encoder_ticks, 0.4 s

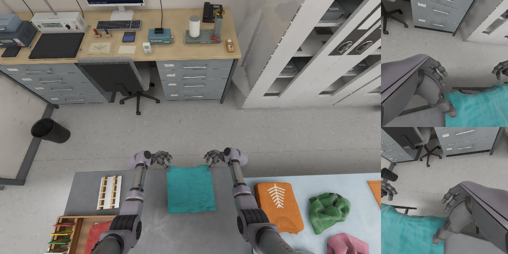R joints 8 -1 63 39 -64 10, 399 -112 795, -40 70 -59, 84 2 -54, 63, tips 9 -9 123, 24 80 126, 5 57 125, -11 40 66, -27 38 60. L joints 7 0 64 41 -62 11, 405 124 798, -36 -73 -59, -85 -1 53, 63, tips 9 9 123, 23 -80 126, 5 -57 126, -11 -40 66, -27 -38 60. Torso joints 641. Base. Camera 220 -2 1731, 41 -1 -91, -3 -100 0
2134,2037,2767,2488,1322,2161,63,9,-9,123,24,80,126,5,57,125,-11,40,66,-27,38,60,2126,2052,2780,2510,1338,2179,63,9,9,123,23,-80,126,5,-57,126,-11,-40,66,-27,-38,60,641,0,0,2048

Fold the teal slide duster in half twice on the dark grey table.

2212,2044,2626,2492,1269,2231,63,9,-9,124,24,80,126,5,57,125,-12,41,66,-27,37,59,2194,2059,2655,2517,1284,2250,62,9,9,124,23,-80,126,5,-57,126,-12,-40,66,-27,-37,59,641,0,0,2048
